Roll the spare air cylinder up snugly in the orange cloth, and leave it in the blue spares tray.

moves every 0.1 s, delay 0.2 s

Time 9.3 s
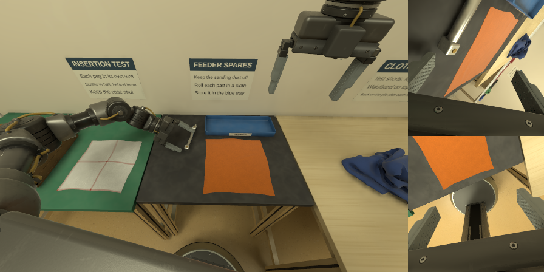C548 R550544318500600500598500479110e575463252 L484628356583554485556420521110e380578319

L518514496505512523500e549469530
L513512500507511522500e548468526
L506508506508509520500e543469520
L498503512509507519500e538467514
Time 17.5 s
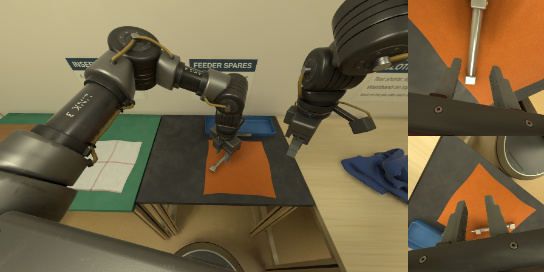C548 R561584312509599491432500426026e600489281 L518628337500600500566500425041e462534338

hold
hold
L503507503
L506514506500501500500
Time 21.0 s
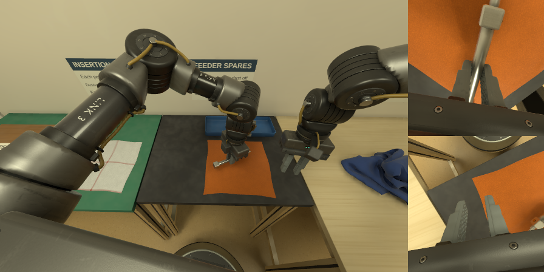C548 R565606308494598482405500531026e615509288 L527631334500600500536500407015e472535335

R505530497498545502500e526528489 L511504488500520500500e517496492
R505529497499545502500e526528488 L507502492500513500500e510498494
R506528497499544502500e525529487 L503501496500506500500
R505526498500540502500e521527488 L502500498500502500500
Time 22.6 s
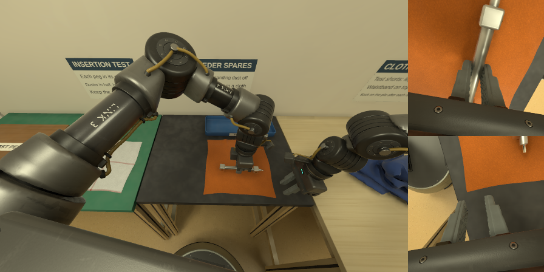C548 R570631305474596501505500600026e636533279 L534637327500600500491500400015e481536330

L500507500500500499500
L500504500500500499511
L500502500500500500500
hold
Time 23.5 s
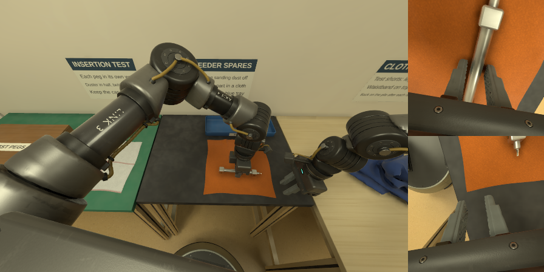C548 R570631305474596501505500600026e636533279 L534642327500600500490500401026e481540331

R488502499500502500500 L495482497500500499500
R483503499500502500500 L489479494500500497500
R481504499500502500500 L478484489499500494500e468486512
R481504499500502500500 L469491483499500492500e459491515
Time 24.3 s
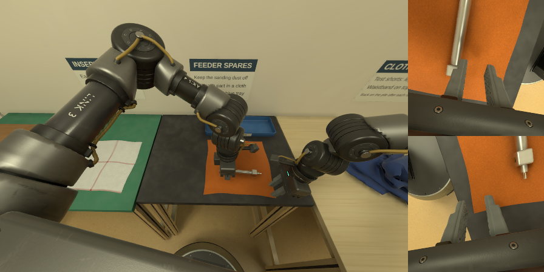C548 R560633305474596502510500600026e630535287 L520633319512599499490500401026e464533337

R500500500 L471500483499500493500
L481500489499500495500
L491501494
L497500498
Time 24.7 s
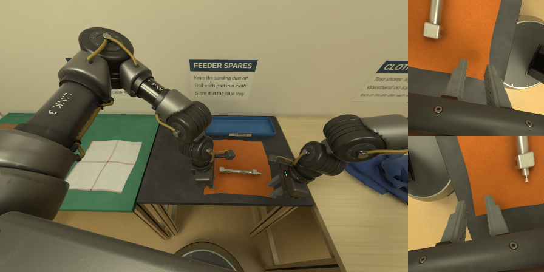C548 R559633305474597502510500599026e629536288 L507633311525597498490500401026e445536341

hold
hold
hold
R500504500500499500500 L501505499
R500509500500498500500 L502510497500499500500
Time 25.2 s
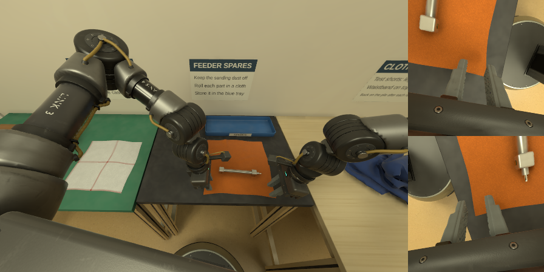C548 R559634305474596502510500599026e629536288 L505633310526597498490500401026e442536342

R501516500500497500500 L503516495500497500500
R501519501500497500500 L504518495500496500500
R501517501500497500500 L503517495500497500500
R500512500 L502512497
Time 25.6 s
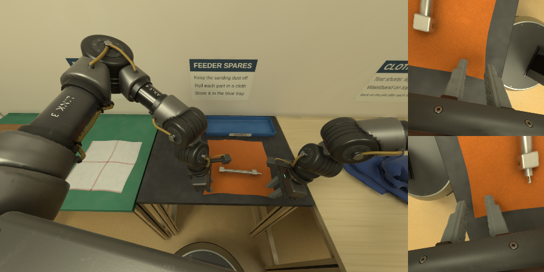C548 R559637305474596502508500600026e629539289 L506637309526597498492500400026e444540342

R500507500 L500508498500499500500
R500504500 L500504499
hold
R500503500500500500491 L500503500500500500491
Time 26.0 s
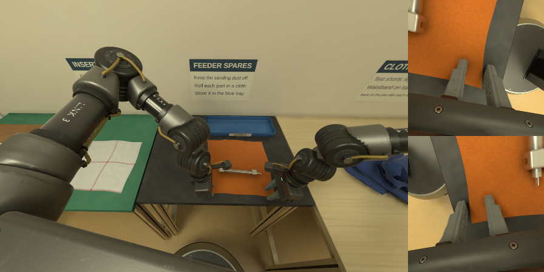C548 R559642305474596501505500600026e628543290 L507643308526597499495500400026e446545342

R500503502 L500503502
R500503503500500500484 L500503504499500500484
R500503504 L500503504
R500503504499500500495 L500503505499500500495
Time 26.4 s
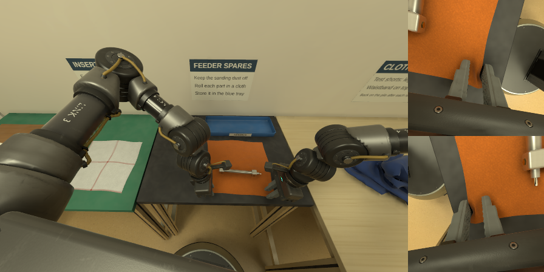C548 R560643306474596502505500600017e629543290 L507643308526597499495501400017e446545342

R500503505 L500503506500500500495
R501503505 L500503506
hold
hold
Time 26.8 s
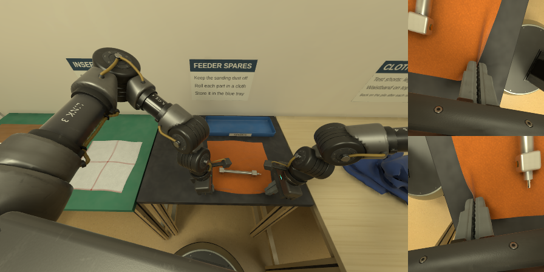C548 R559642307474596501505500600002e628543291 L507643310526596499495500400002e445546343

hold
R501499503e496495502 L499498503
R501493505 L499493506499500500500
R500485510498500501500 L500485510498500499500
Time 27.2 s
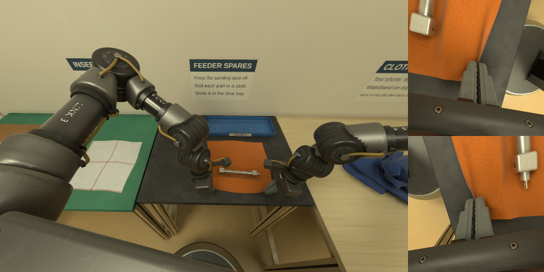C548 R560642308474596501505500600002e628543291 L507643310526596499495500400002e445546343

R500478514496500503500 L500478514496500498500e480482499
R501478520494500504500 L501478519494500496500e472485499
R501481525493501505500 L501481525493500495500
R501488529492501506500 L501488529492499495500
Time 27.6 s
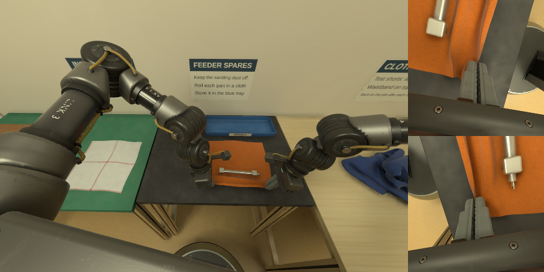C548 R560637311472596499505503600002e627538290 L507637314528596496495497400002e440541342

R501494530492500506500 L501494530491499495500
R502502529492501506500 L501502529491499495500
R501509528493501506500 L501509527492499495500
R501516524493501505500 L500516524493499495500
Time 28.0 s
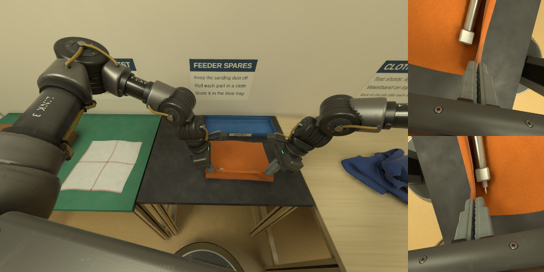C548 R560632322464593489505514599002e625537292 L507632325534593486495486401002e428540342

R501519519495501504500 L501519519494499496500
R501518512497501502500 L500518513496500498500
R501513507498500501500 L500512507498500499500
L500506502
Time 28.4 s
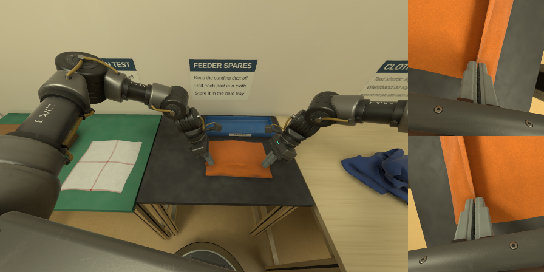C548 R561637332457588480505524597002e619543297 L508637335540588476495476403002e424548342

R500502501 L500502500
R500500500
hold
hold
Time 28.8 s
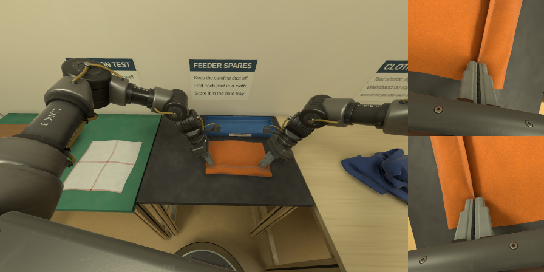C548 R561640334456587478504526596002e617546299 L508640337541587474495474404002e424551342

R500500500500500500520 L500500501500500500520
R500501501 L500500502
R500501504 L500501504
R501501506 L500501506
R501497508501501500500 L500498507501500499500e500495500
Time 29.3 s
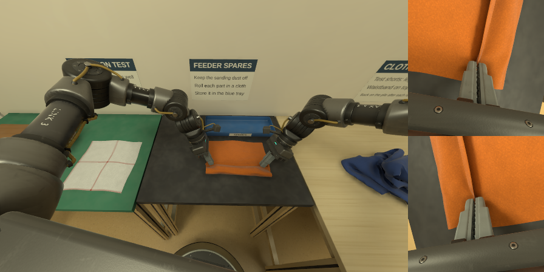C548 R561641335456587479504526596007e617546300 L508641337541587474495474404002e424551342

R500493508503501501500e502495498 L501492507503499498500
R497485504506501503500e510490492 L503485503505499496500
R493480497509501506516 L507480496508499494516
R485482489510501508500 L514482489510499492500
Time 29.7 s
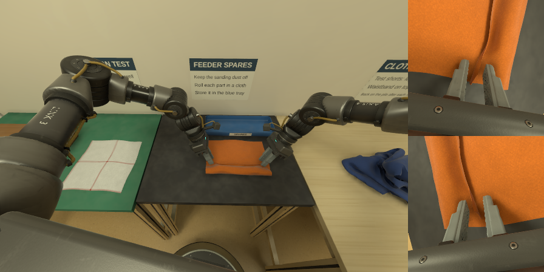C548 R561639337456587480505524597022e616545300 L508639340542587476495476403022e424549342

R478486484511501509500 L521485482510499491500
R474489482510501509500 L525490480509499490500
R473492482509501509500 L525492480509499490500
R478495485507500507500 L520495484507499492500
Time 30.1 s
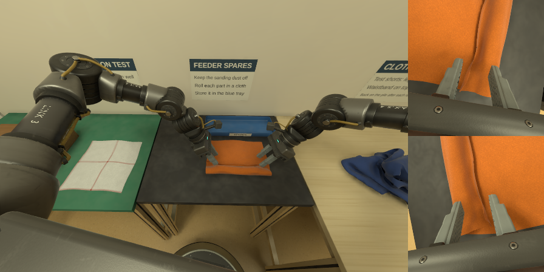C548 R555632334447585493504511599038e626544293 L513632336552585488494489401038e421548342

R485496490505500505500 L513496488504500495500
R493498495503500503500 L507498494502500497500
hold
hold
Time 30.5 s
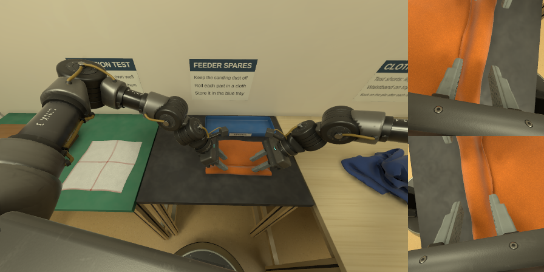C548 R546630328439579502505501600038e631548288 L522630329561579496495499400038e422551342

hold
R496504500 L503504500
R491509500 L508509499
R487514500 L513515499
